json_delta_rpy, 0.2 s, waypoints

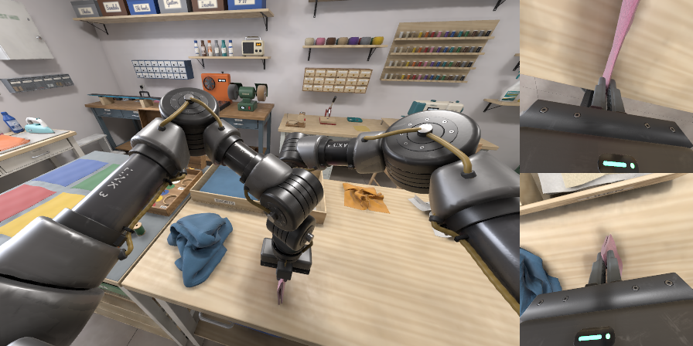R 564 20 968, 0 1 -100, 4 -100 -1, 5. L 366 14 968, 0 1 -100, 4 -100 -1, 5. Base. Camera 135 20 1451, 80 19 -57, 23 -97 0

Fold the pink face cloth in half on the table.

{"right": {"position": {"x": 4.7, "y": 17.8, "z": 18.5}, "rotation": {"roll": 3.1, "pitch": 0.4, "yaw": -2.2}}, "left": {"position": {"x": 4.7, "y": 26.9, "z": 18.5}, "rotation": {"roll": -0.3, "pitch": 0.5, "yaw": -2.4}, "grip": 0.04}, "base": {"forward": 0.2, "left": 0.0, "turn_left": 0.0}}
